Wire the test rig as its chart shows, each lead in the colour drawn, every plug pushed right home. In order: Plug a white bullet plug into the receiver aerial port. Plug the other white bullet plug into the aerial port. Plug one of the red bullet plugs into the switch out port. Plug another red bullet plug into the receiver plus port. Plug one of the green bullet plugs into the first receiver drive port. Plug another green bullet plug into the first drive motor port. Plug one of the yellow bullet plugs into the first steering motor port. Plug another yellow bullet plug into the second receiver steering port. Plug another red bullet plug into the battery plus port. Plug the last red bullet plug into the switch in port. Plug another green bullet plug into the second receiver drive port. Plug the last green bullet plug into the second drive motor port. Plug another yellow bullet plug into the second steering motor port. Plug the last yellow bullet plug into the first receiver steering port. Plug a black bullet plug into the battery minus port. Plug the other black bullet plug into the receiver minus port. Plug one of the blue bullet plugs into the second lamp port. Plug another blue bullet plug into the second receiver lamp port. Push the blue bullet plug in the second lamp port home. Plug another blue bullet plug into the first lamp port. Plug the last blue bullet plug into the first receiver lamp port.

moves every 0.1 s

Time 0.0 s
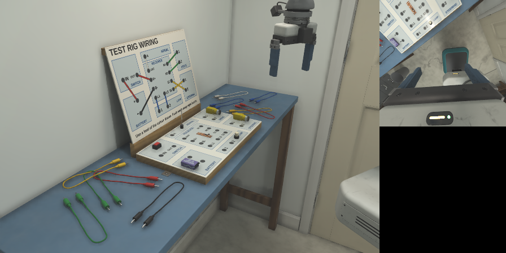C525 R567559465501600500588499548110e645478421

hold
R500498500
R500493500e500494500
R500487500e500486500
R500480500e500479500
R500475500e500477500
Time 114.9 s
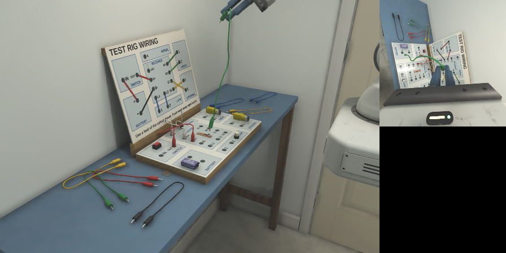C525 R523524484425566505444433548010e631439431

R533498535486515498500
R532499535486515497500
R531500535485514497500
R531501535485514497500
R530502534485514497500
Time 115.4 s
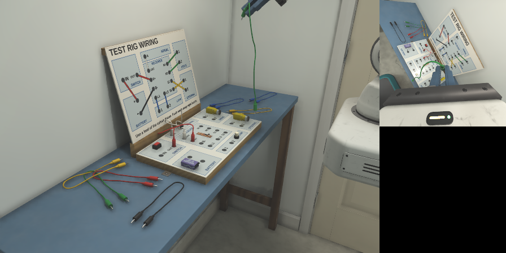C525 R540523500429570505457451576010e628439429

R530502534485514497500
R530504534485513496500
R530505536485513496500
R532507538485513496500
R534508540485514497500
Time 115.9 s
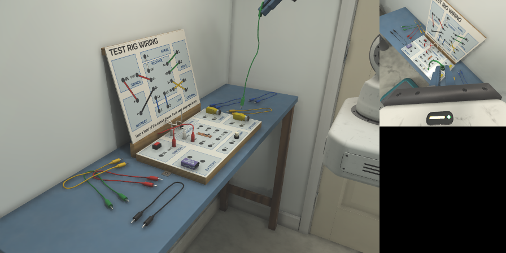C525 R556525517434575502475476594010e623438438

R536510542486514497500
R537512544488513497500
R537514545490512498500
R536517545492512499500
R534520545494510499500
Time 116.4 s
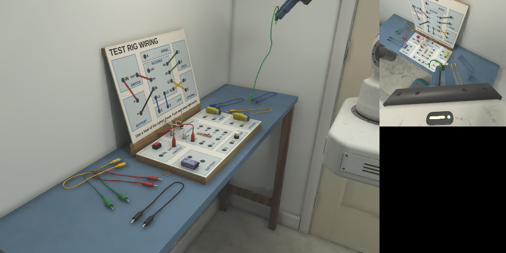C525 R574531538436577500497497600010e621440457

R533522544497506499500
R530527543499503499500
R526532541
R517539537
R507545531
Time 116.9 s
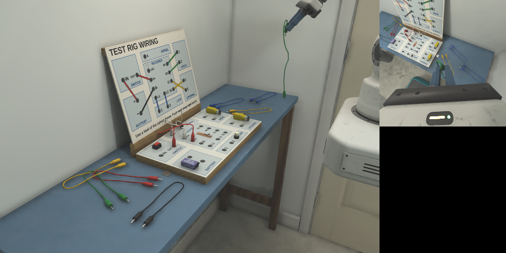C525 R589546558437578501502500600010e624448480

R491548516
R476547501
R464541487
R458536480
R457531476
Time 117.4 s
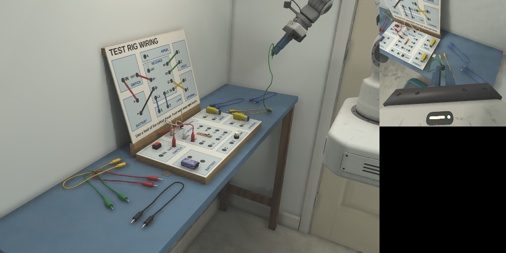C525 R577568558437578502502500600010e619455493

R456528473
R456525472
R456524471
R456523470
R455522469
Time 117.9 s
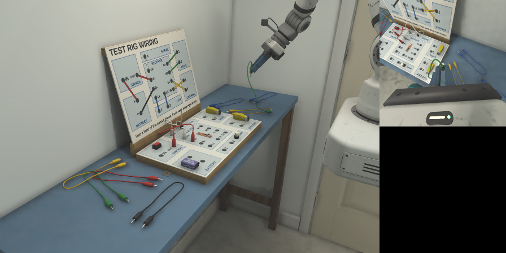C525 R555581545437578502502500600010e606458494

R455520469
R455520469
R455520469
R455520469
R455520469
